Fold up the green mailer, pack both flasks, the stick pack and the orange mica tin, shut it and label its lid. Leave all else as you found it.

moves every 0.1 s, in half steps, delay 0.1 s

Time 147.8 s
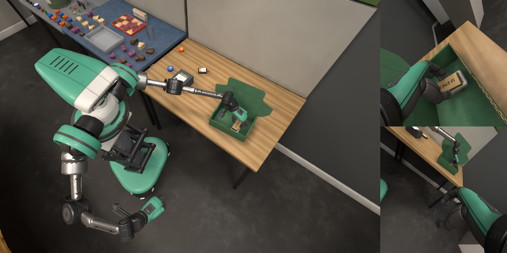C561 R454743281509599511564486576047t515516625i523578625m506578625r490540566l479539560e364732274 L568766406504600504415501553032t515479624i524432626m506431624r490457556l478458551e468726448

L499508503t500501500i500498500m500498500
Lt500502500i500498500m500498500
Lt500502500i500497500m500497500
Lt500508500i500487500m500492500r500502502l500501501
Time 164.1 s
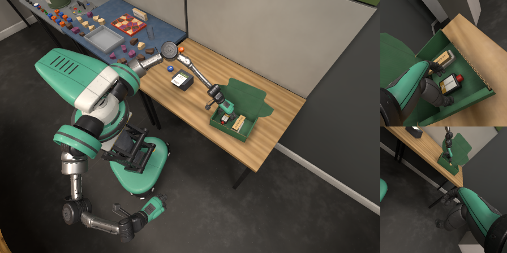C561 R454743281509599511564486576047t515516625i523578625m506578625r490540566l479539560e364732274 L550762420505600507415500553068t515495624i523411625m506412625r490460566l479461560e464681475

L475408519500498500500
L444438542503496501500
L419468560503494501500
L408486566500494500500
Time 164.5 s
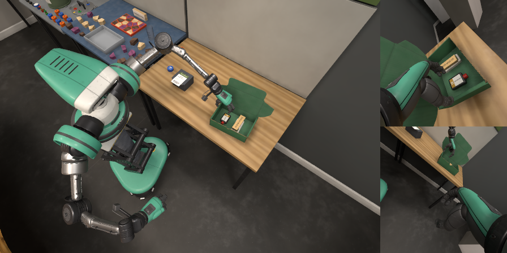C561 R454743281509599511564486576047t515516625i523578625m506578625r490540566l479539560e364732274 L540748428505600508414500551068t515495624i524412625m506412625r490460566l479461560e454675487

L402498568500494500500
L403500570501494502500
L411500561501494502500
L418502552501496502500e415672555
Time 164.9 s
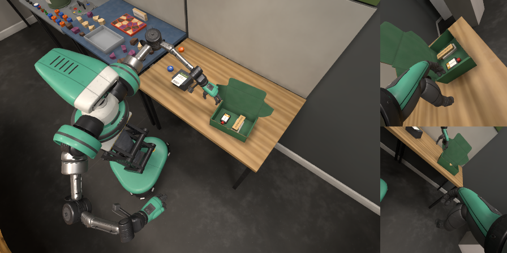C561 R454743281509599511564486576047t515516625i523578625m506578625r490540566l479539560e365732274 L520747441505600508412501547068t515495624i524412625m506412625r490460566l479461560e435693507

L420502552503496501500
L414502566503494503500
L407498570503492501500
L405500577505490503500
